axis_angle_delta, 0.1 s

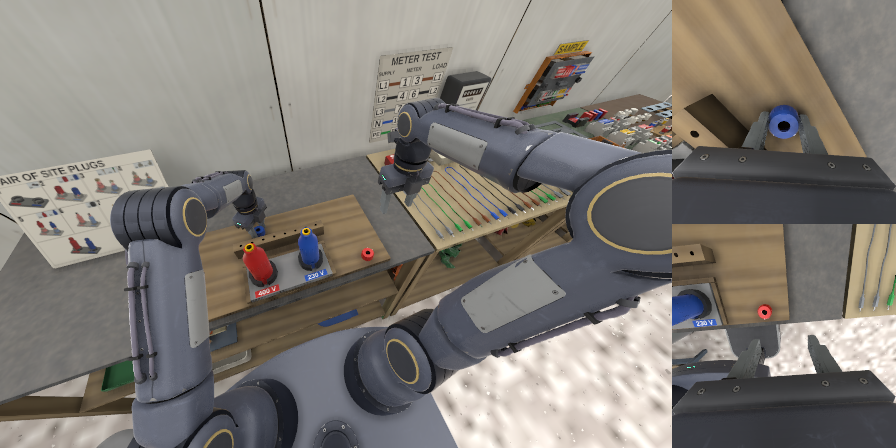R 370 -312 249, 0 0 -100, 0 -100 0, 63. L 587 72 34, 0 0 -100, 77 -64 0, 39. Base. Camera 44 -27 677, 58 -21 -78, -34 -94 0

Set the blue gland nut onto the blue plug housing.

right position: 0.0 0.0 0.0
left position: -0.2 -0.1 1.9; rotation: -0.05 -0.14 0.99 2.8; gripper: 2.9
base: 0.0 0.0 0.0
